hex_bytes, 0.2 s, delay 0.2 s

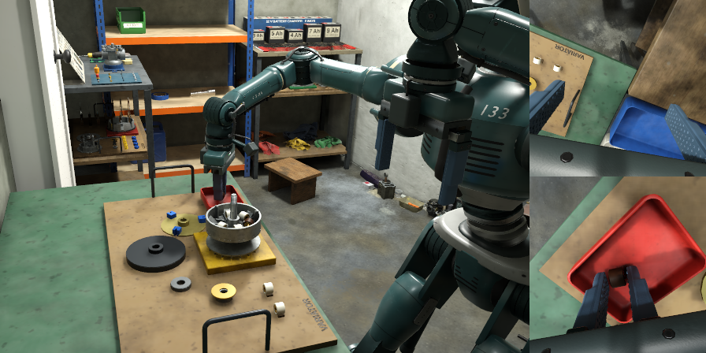R -91 564 1155, 0 100 0, -21 0 -98, 22. L 207 274 628, -1 100 -1, 48 0 -88, 110. Base. Camera 599, 1 41 91, 100 -4 0

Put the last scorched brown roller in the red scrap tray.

7FC801787800800800BCE800800800800800800000800800800
